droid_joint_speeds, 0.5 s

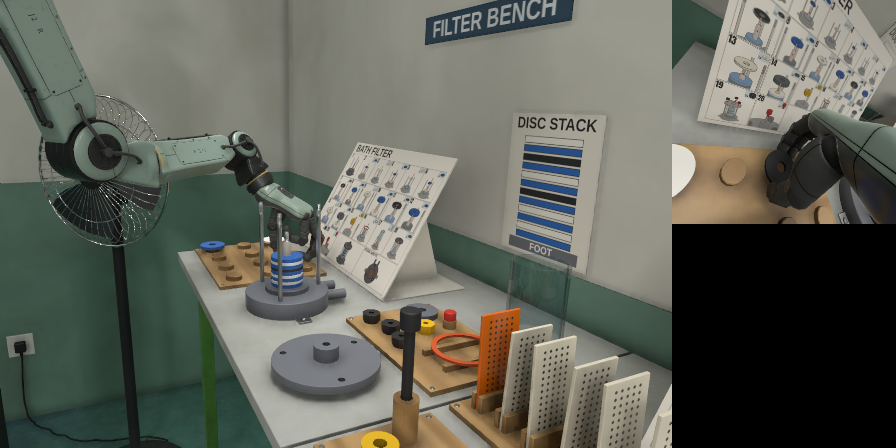R joints -64 15 77 -34 -77 67, 416 453 21, 0 0 -100, 100 -1 0, 50, tips 19 21 149, 31 90 150, 8 91 150, -14 48 79. Torso joints 769. Base. Camera 657 -651 353, -13 97 -23, 99 13 1

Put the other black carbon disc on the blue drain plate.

[0.02, -0.04, 0.28, 0.03, -0.18, -0.15, 0.71, 0.002, 0.020, -0.004, -0.002, -0.008, -0.002, 0.000, -0.008, -0.003, 0.000, 0.000, -0.007, 0.000, 0.000, 0.000, 0.000]
